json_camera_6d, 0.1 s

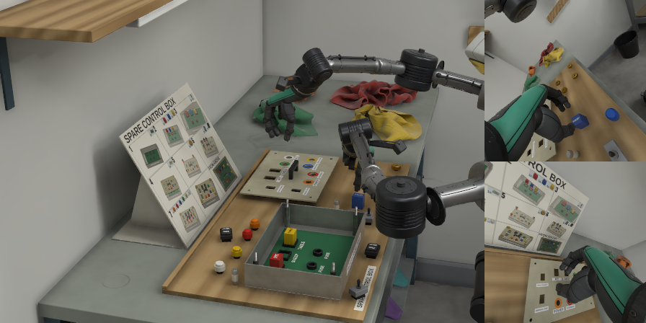R 96 -69 2013, 2 92 39, -69 -27 67, 26, tips 15 26 124, 24 68 125, 6 67 125, -10 40 66, -21 39 60. L 290 49 1988, -6 84 54, -33 49 -81, 31, tips 14 -24 124, 24 -70 125, 7 -70 125, -10 -40 66, -21 -39 59. Base. Camera 898, -2 -92 -38
{"right": {"position": [0.096, -0.069, 2.013], "rotation": [-0.722, 0.283, -0.632, -0.692, -0.271, 0.669], "gripper": 0.026, "thumb": [0.015, 0.026, 0.124], "index": [0.024, 0.068, 0.125], "middle": [0.006, 0.067, 0.125], "ring": [-0.010, 0.040, 0.066], "little": [-0.021, 0.039, 0.060]}, "left": {"position": [0.290, 0.049, 1.988], "rotation": [0.941, 0.224, -0.252, -0.333, 0.490, -0.806], "gripper": 0.031, "thumb": [0.014, -0.024, 0.124], "index": [0.024, -0.070, 0.125], "middle": [0.007, -0.070, 0.125], "ring": [-0.010, -0.040, 0.066], "little": [-0.021, -0.039, 0.059]}, "base": [0.000, 0.000, 0.000]}

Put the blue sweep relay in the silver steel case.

{"right": {"position": [0.095, -0.069, 2.013], "rotation": [-0.722, 0.284, -0.631, -0.692, -0.271, 0.669], "gripper": 0.026, "thumb": [0.015, 0.027, 0.124], "index": [0.024, 0.068, 0.125], "middle": [0.006, 0.067, 0.125], "ring": [-0.010, 0.040, 0.065], "little": [-0.021, 0.039, 0.060]}, "left": {"position": [0.290, 0.052, 1.988], "rotation": [0.938, 0.139, -0.316, -0.334, 0.598, -0.729], "gripper": 0.031, "thumb": [0.015, -0.023, 0.124], "index": [0.024, -0.070, 0.125], "middle": [0.007, -0.070, 0.125], "ring": [-0.010, -0.041, 0.065], "little": [-0.021, -0.039, 0.059]}, "base": [0.000, 0.000, 0.000]}
